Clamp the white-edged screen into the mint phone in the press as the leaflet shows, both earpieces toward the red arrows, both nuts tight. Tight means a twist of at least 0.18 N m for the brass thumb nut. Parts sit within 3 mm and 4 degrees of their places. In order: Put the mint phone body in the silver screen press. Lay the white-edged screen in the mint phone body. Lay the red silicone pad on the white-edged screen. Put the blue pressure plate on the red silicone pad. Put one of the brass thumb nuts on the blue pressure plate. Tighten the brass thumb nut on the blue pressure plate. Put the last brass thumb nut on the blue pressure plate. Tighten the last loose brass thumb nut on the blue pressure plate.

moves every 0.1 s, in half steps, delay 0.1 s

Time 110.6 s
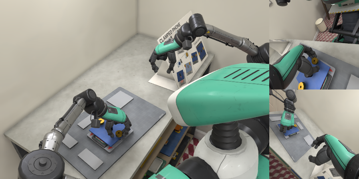C540 R523638444499600501404499529034t515522624i524571625m506572625r490541566l479539560e622628448 L479687401499600498412498453032t515477624i524430625m506430625r490459564l479461557e444622311

L504496501504404498500l500500502
L503494502506416499500e525440466
L503494502503424499500t500495500i500504500m500504500
L504494501502430501500e537430502
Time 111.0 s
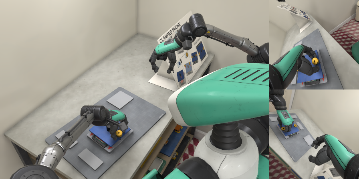C540 R523638444499600501404499529034t515522624i524571625m506572625r490541566l479539560e622628448 L480687402500600499456499410032t515477624i524429625m506430625r490460566l479461559e447614304

L506498502502434501500t500495500i500504500m500504500e523458508
L506498502502440501500t500496500i500504500m500504500e508486510
L503496502503460499500t500497499i499500500m500501500e497504508
L502496501503486499500t501492498i499501500m500502499r500500498l500500498e491516499
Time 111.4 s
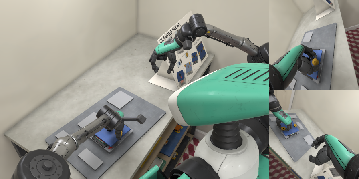C540 R524638444499600501404499529034t515522624i524571625m506572625r490541566l479539560e622628448 L481687402500600500507500400023t514473625i524435625m506434625r490459566l479461560e452605305

L502500501500524500500t503487496i499503499m500503498r500500497l501500497e477542487
L500502500497556501500e464574481
L497502501498572499500t502488497i500504499m500505499r500500497l501499497e463586483
L497502501500578500500r500500497e469588496
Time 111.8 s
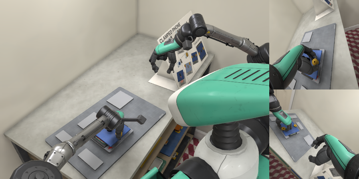C540 R524638444499600501404498529034t515522624i524571625m506572625r490541566l479539560e622628448 L481687402500600499490499400021t515471624i523436625m506435624r490460563l479461557e448614303

Re500498500 L497502501500582500500t499489497l500500498e475586512
L496504499498590499500r500500497l500500498e482574531
L496504499498600496500
L497504501499606497500t498490498r500499497l500499498
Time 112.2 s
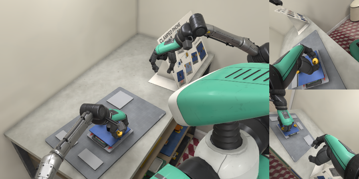C540 R524637444499600501404498529034t515522624i524571625m506572625r490541566l479539560e622628448 L480687402499600499429499430020t517470624i524435625m506435625r490460560l479460554e442633308

L497502501499610497500e507518588
L499502502498610499500
L499502502498610499500t497491498i499505499m500506498r499499498l500499499e523508601
L499500502498610499500e531500599
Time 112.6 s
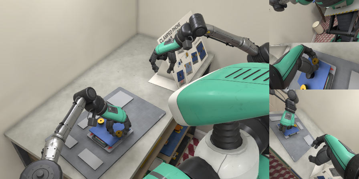C540 R524637444499600501404498529034t515522624i524571625m506572625r490541566l479539560e622628448 L479687402499600500400499492020t516470624i524435625m506434625r490459558l479459552e443636322

L499500502498610499500e538488592
L502500501498610499500
L502500501500610500500e542478571
L502500501500610500500e547448559
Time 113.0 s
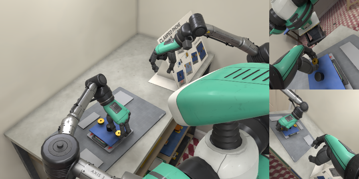C540 R524637444499600501404498529034t515522624i524571625m506572625r490541566l479539560e622628448 L479687402500600500425500566021t515470624i523435625m506434625r490458556l478458551e450635341

L502500501499610502500e547436545
L503500499499598502500t500495498i500502499m500503499r500499500e535456530
L501500498497570501500t500499500i500501500m500501500r500500499e524470518
L501500498498540499500t500501500i500499500m500499500r500501500
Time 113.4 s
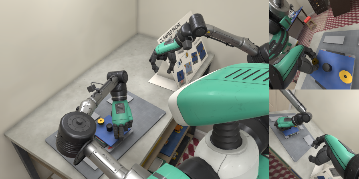C540 R524638444499600501404499529034t515522624i524571625m506572625r490541566l479539560e622628448 L479687402500600500493500600021t515471624i523435625m506434625r490458556l478458551e458625351

L501500498500518500500t499501500i500498500m500498500r500501500
Lt500501500i500497500m500497500
Lt500502500i500497500m500497500r500499500
Lt500503500i500497500m500497500
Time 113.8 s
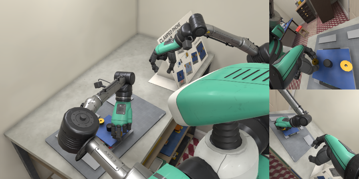C540 R524638444499600501404499529034t515522624i524571625m506572625r490541566l479539560e622628448 L479687402500600500512500599025t515473625i524433625m506432625r490459556l478458551e459622352

Lm500499500
Lt500503500r500502502l500501501
L502500501t500501500r500502506l501503503
Lm500499500l501502505
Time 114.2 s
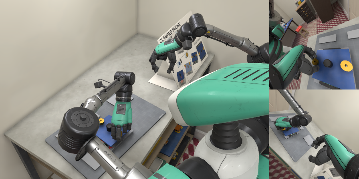C540 R524638444499600501404499529034t515522624i524571625m506572625r490541566l479539560e622628448 L479687402500600500512500599031t515476625i524430625m506430625r490459557l478459552e459622352

Ll500501503
Li500499500r500500502l500500502
Lr500500502l500500502
L501500498500494500500r500500502
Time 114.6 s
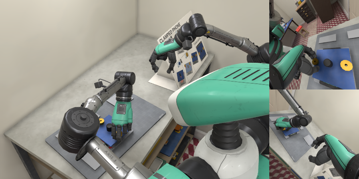C540 R524638444499600501404499529034t515522624i524571625m506572625r490541566l479539560e622628448 L479687402500600500512500599032t515477625i524430625m506429625r490460563l478461556e459623352

L501500498500458500500r500500502l501500502e494502494
L498500499500416500500r500500502
L497500498500392500500l500500502e473508468
L499500497501388498500l500500501
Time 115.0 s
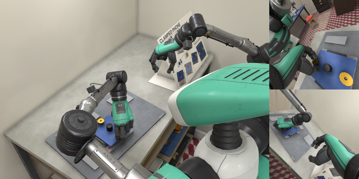C540 R524638444499600501404498529034t515522624i524571625m506572625r490541566l479539560e622628448 L480687402500600499471501596032t515477625i524429625m506429625r490460565l479461559e458624350

L499498497501386498500e459502438
L499498497501386498500e460496429
L500498500500386500500
L501498498500386500500e460510404
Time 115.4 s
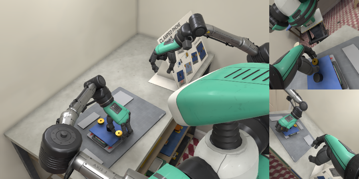C540 R523637444499600501404499529034t515522624i524571625m506572625r490541566l479539560e622628448 L479687402500600499409500541032t515477625i524429625m506429625r490460566l479461559e450624338

L499500497503388499500
Re499504502 L498498499503388499500e480492396
L501496498503386499500
L504496498503388499500e505462415
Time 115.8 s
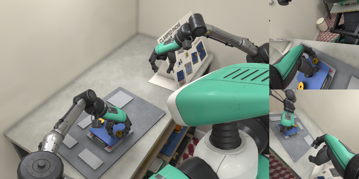C540 R523637444499600501404498529034t515522624i524571625m506572625r490541566l479539560e622628448 L479687402499600499409499460032t515477625i524429625m506429625r490460566l479461559e444624318

L504498498503400499500
L503498499503414499500
L502498501503422499500t500496500i500502500m500502500e535424482
L501498498502428501500t500494500i500504500m500505500e540422497
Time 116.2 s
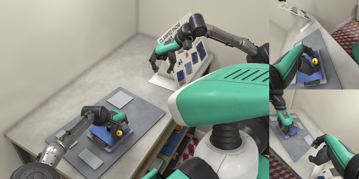C540 R524638444499600501404499529034t515522624i524571625m506572625r490541566l479539560e622629448 L480687402501600499457500410032t515477625i524429625m506429625r490460566l479461559e447615304

L502498497499434502500t500494499e531444504
L502500497499438502500t500496500i500504500m500505500e518474509
L500500500500450500500t500500499i500502500m500501500e503496509
L500498500502472501500t501496499i500501500m500503499e495508504
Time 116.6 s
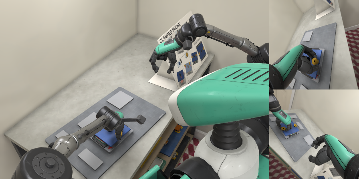C540 R524638444499600501404499529034t515522624i524571625m506572625r490541566l479539560e622628448 L481687401501600499503499400023t514471625i524434625m506433626r490460566l479461559e453603305

L500498500500504500500t502491498i499502499m500504498r500500497l500499498e483526494
L503500499500540500500l501500497e469558482
L502500501500564500500i500503499r500500497l501499497e461580479
L502500501500574500500t500493498m500504499r500500497l501499498e461592487
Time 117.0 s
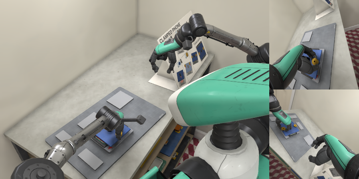C540 R524638444499600501404499529034t515522624i524571625m506572625r490541566l479539560e622628448 L481687401500600499491499400021t515470624i523434625m506434625r490460563l479461557e450609303

L502500501500580500500t500491498r500500497l500500498e468592505
Re499500502 L500500500500584500500t500489497i499503499m500505498r500500497l500500498e475584520
L497502501501592498500r500500497l500500498
L499502502501602498500r500499497l500499498
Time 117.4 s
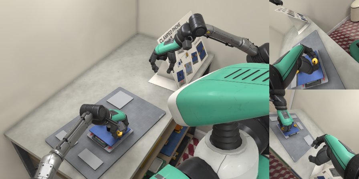C540 R523638444499600501404499529034t515522624i524571625m506572625r490541566l479539560e622628448 L480687401499600499437499423021t516470624i523435625m506434625r490460560l479460554e443628303

L500500500500608500500l500499498
L500500500500610500500
L502500501498610499500t499490497m500505499r500499499l500499498
L502500501499608502500e527500601
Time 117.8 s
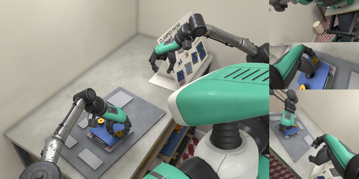C540 R523638444499600501404499529034t515522624i524571625m506572625r490541566l479539560e622629448 L479687402500600500400500491021t516470624i523434625m506434625r490459558l478459552e442636319

L502500501499608502500e535488597
L502500501499610502500r499499499e539488590
L502500501499610502500e541486579
L503500502501608503500e544464564
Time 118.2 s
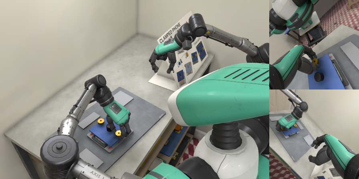C540 R523638444499600501404499529034t515522624i524571625m506572625r490541566l479539560e622629448 L479687402502600500425501566021t516471624i523435624m506435625r490458556l478458551e448635339

L504498501499608504500e548438551
L503498499499608504500t498491498i500503500m500503499r500499499e546438542
L501498498499586504500t498496499i500501500m500501499r500499500
L501498498499554504500t499500500i500500499m500499500r500501500e518474512
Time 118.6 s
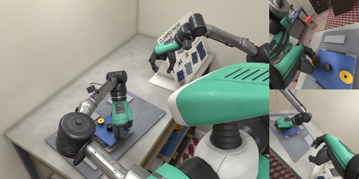C540 R524638444499600501404499529034t515522624i524571625m506572625r490541566l479539560e622628448 L479687402502600500493500600021t517471624i524434625m506435625r490457556l478458551e457626350

L500500500501492503500t499501500i500499500m500499500r500501500e510474499
L498500499501428503500t499502500i500498500m500498500e494488487
L497498498501396503500t500502500i500498500m500497500e477504473
L496500499501388503500t500502500i499498500m500497500
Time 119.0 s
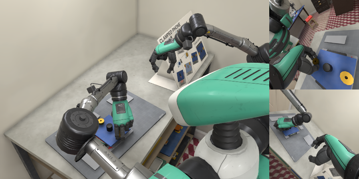C540 R524638444499600501404498529034t515522624i524571625m506572625r490541566l479539560e622629448 L480687402501600500463500593026t516474624i524432625m506432625r490458556l478458551e457623349

L497500498501386503500i499500500
L498500496500386500500t500502500m500499500r500500503l500501501e457502427
L497500498500386500500t499502500i501500500m500499500r500501504l501502505
L497500498502386501500
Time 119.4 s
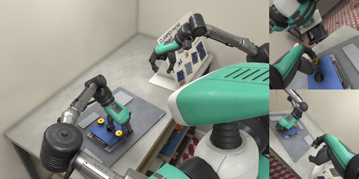C540 R523638444499600501404499529034t515522624i524571625m506572625r490541566l479539560e622628448 L479687402500600499410500544029t516475624i523432625m506430625r490459558l478459551e451624339

L498500496502386501500i501498501r500501506l500501503
L499500497502384501500l501501503
L499500497502384501500t500501500r500500504
L501498498503386502500r500500502l501501502
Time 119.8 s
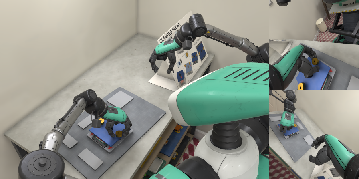C540 R523638444499600501404499529034t515522624i524571625m506572625r490541566l479539560e622628448 L479688402499600498408499461031t515476624i524430626m506430625r490460564l479461557e445624318

L503496499504398501500l500500502
L504496501504414501500r500500501e520446455
L504496501503422499500t500498500i500503500m500502500
L504496501503428499500t500495500i500506500m500505500
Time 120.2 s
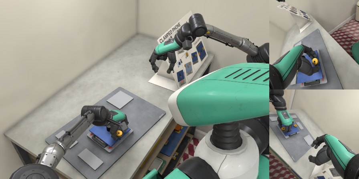C540 R524638444499600501404499529034t515522624i524571625m506572625r490541566l479539560e622628448 L480687402500600499456499410032t515477624i524430626m506430625r490460566l479461559e446616304

L506498499502434501500i500506500e533440505
L508500498499438502500t500495500m500505500e516472513
L507500500500448500500t500498500m500500499e501498513
L504498501502472501500t500495499i499502499m500503499r500500499l500500499e494510506
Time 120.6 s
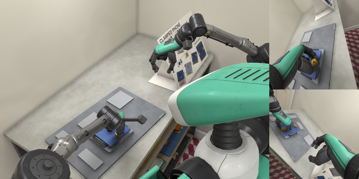C540 R524637444499600501404499529034t515522624i524571625m506572625r490541566l479539560e622629448 L482687402501600499502499400023t515472625i524436626m506433626r490460566l479461559e452605305

L501500498500506500500t501491497i499504498m500505498r500500497l501500497e484528492
L499500497498542499500t501494498i499502499m500504499e469558478
L498500496500566500500t500497499i500501500m500504499r500500497l501499497e463582476
L496500495501574498500t498498500m500505499r500500497e466590483
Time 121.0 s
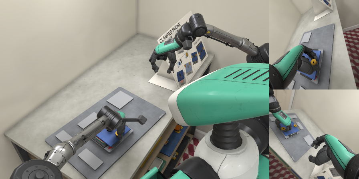C540 R524638444499600501404498529034t515522624i524571625m506572625r490541566l479539560e622629448 L482687401501600499489499401019t517470624i523439624m506433625r490460563l479461556e449611303

L495500497501578498500t498496499i500501500l500499498e471590500
L495500497499582497500t498494498i500503499m500506498r500500497l500499498e479582517
L493500496499590497500t498493498m500506498l500500498
L494500498499602497500t497492498m500507497r500499497l500499498
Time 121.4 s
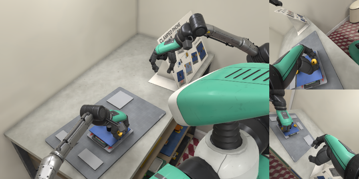C540 R524638444499600501404498529034t515522624i524571625m506572625r490541566l479539560e622628448 L481687401501600499436500423018t517470624i523439624m506433625r490460560l479460554e443630303

L493498500501608498500i499503499m500508497l500499498
L494498501501608498500r500499498e509514592
L496498502500608500500r500499498l500499499
L495496504498610499500e528502604
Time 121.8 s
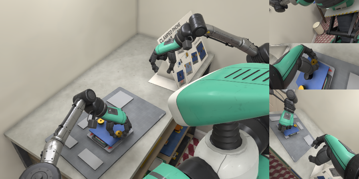C540 R523637444499600501404499529034t515522624i524571625m506572625r490541566l479539560e622629448 L479687400501600499400501501018t517469624i523440624m506433625r490459557l478459551e443636323

L497496505498610499500e535490600
L501496506500608500500r499498499
L502494504499608502500e541486579
L505494503499608502500e547460571
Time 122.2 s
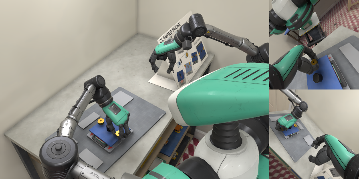C540 R523638444499600501404499529034t515522624i524571625m506572625r490541566l479539560e622628448 L478687401502600499424502565018t517470624i523440624m506434625r490457556l478458551e448636338

L507494504499608502500e553430558
L508494503499606502500t496492498i500501500m500505498e549430542
L507496500499584502500t498497499m500502499e535456527
L508496498497556501500t499500500i500500499m500499500
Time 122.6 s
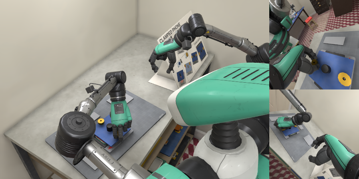C540 R523638444499600501404499529034t515522624i524571625m506572625r490541566l479539560e622629448 L478687402501600498491502600019t518471624i523440624m507435625r489457556l478458551e457625350

L507496497497530501500t499500500i500499500m500498500
L504498498499512502500t498500500i500498500m500497501
Lt498501499i500498500m500497500
Lt498502499i500496500m500496500
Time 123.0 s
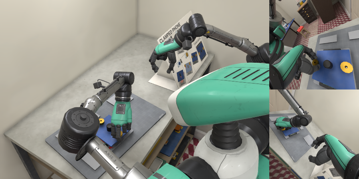C540 R524638444499600501404499529034t515522624i524571625m506572625r490541566l479539560e622629448 L479687401501600497510503599024t519475625i523438624m507432625r489457556l478458551e459623352

Lt498502499m500498500
L501498498502492501500
L502500501503456499500e491506492
L502502504504416501500e483508482
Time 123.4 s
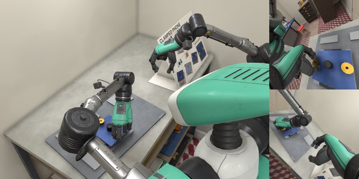C540 R524638444499600501404498529034t515522624i524571625m506572625r490541566l479539560e622629448 L479687401500600498497502600029t517477624i523435624m507430625r489457556l478458551e459623351

L501502503504398501500i500499500r500501502l500501501
L500500500503394499500t499500501i500497501r500502504l501502503e466506454
L499500497501392498500r500500503
L498498499500392500500r500500503l501502503e463496433
